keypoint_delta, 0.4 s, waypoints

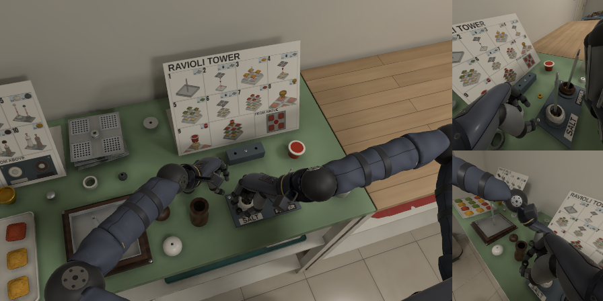R 94 831 338, -33 89 -31, -69 0 73, 4, tips 15 32 124, 16 59 125, 7 44 67, -10 42 59, -22 40 54. L 61 924 450, 45 89 -13, -29 1 -96, 16, tips 15 -25 124, 15 -69 126, 6 -44 74, -10 -40 66, -22 -39 60. Base. Camera 1015, 6 85 52, 100 -7 0

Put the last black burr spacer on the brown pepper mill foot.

R565459558497500503503500496t501505499i501496499m500500499r500501499l500500499 L500500500501499504499499496t500500500i499500500m500500500r500500500l501500499
